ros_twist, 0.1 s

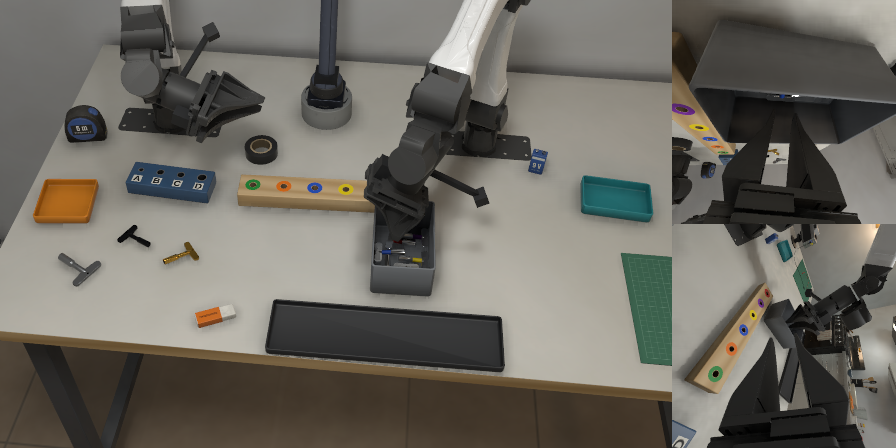R 205 -96 1004, 10 94 -33, 24 30 92, 24. L 354 156 879, 13 -43 -89, 99 3 13, 20. Camera 1241 132 1855, -67 -6 -74, -10 100 1

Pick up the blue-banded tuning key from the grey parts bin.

right_twist: {linear: {x: 0.000, y: 0.000, z: 0.000}, angular: {x: 0.00, y: 0.00, z: 0.00}}
right_gripper: {position: 0.024}
left_twist: {linear: {x: -0.002, y: 0.001, z: -0.094}, angular: {x: 0.00, y: 0.00, z: 0.00}}
left_gripper: {position: 0.021}
